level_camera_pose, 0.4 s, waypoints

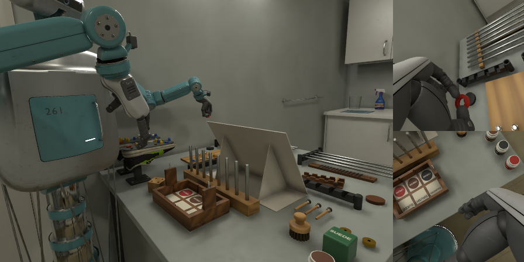R -173 78 532, -46 66 60, 68 69 -24, 96, tips 15 -12 123, 21 106 124, 4 106 125. L 57 168 1330, 0 100 0, -49 0 -87, 8, tips 18 -31 107, 18 -62 108, 7 -45 63. Base. Camera 416, -1 18 98, 100 4 0
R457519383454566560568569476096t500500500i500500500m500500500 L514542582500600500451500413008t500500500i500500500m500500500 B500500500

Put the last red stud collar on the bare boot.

R457519383454565560568570476096 L514542582500600500451500413000t501494497i501505498 B521454518
